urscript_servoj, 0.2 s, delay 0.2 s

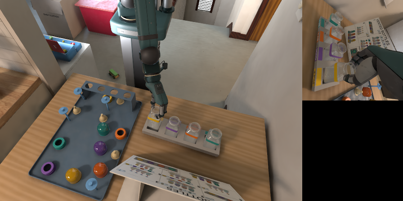R joints -26 34 116 -8 -19, 547 245 157, 13 -16 -98, 75 66 -1, 34, tips 15 23 124, 22 72 125, 5 71 125. Torso joints 708. Base. Camera 983 313 812, -59 -12 -80, -23 97 2
servoj([-0.4591, 0.5919, 2.0253, -0.1408, -0.3342])
rq_move(166)
set_thumb([0.015, 0.023, 0.124])
set_index([0.022, 0.072, 0.125])
set_middle([0.005, 0.071, 0.125])
set_torso([0.708])
set_base([0.000, 0.000, 0.0000])

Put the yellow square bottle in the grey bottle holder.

servoj([-0.4645, 0.6416, 2.0183, -0.1821, -0.3738])
rq_move(205)
set_thumb([0.019, 0.060, 0.110])
set_index([0.020, 0.047, 0.117])
set_middle([0.005, 0.058, 0.121])
